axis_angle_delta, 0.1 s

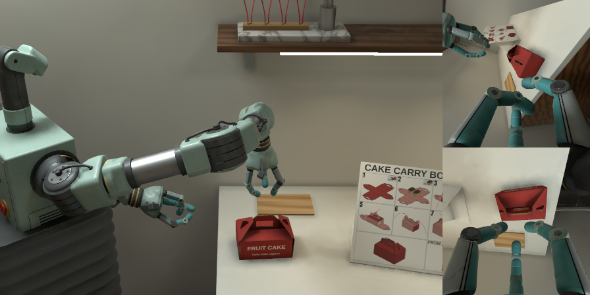R 588 -300 219, 15 -3 -99, -29 95 -7, 35, tips 0 -26 146, 22 12 146, -22 13 146. L 414 -171 152, 76 -58 -29, -63 -54 -56, 25, tips 0 19 140, -17 10 108, -20 -12 147. Base. Camera -366 -1282 1102, 55 68 -48, 78 -63 0

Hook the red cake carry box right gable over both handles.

right position: 0.0 0.0 1.9; rotation: -0.24 0.95 -0.19 0.2; gripper: 3.6; thumb: 0.0 0.0 0.0; index: 0.0 0.0 0.0; middle: 0.0 0.0 0.0
left position: 0.0 0.0 0.0; rotation: -0.91 0.41 0.07 0.1; gripper: 2.6; thumb: 0.0 0.0 0.0; index: 0.0 0.0 0.0; middle: 0.0 0.1 0.0
base: 0.0 0.0 0.0
